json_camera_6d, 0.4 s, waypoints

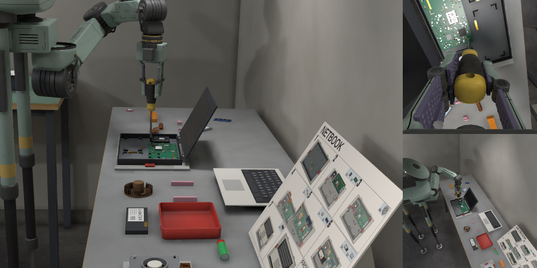R -155 -135 1905, -4 96 27, -98 -9 19, 31. Base. Camera 592, 4 -96 -28
{"arm": {"position": [-0.155, -0.135, 1.905], "rotation": [-0.212, 0.260, -0.942, -0.976, -0.094, 0.194], "gripper": 0.031}, "base": [0.000, 0.000, 0.000]}

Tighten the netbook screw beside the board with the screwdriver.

{"arm": {"position": [-0.156, -0.135, 1.904], "rotation": [0.605, 0.243, -0.758, -0.795, 0.136, -0.591], "gripper": 0.021}, "base": [0.000, 0.000, 0.000]}
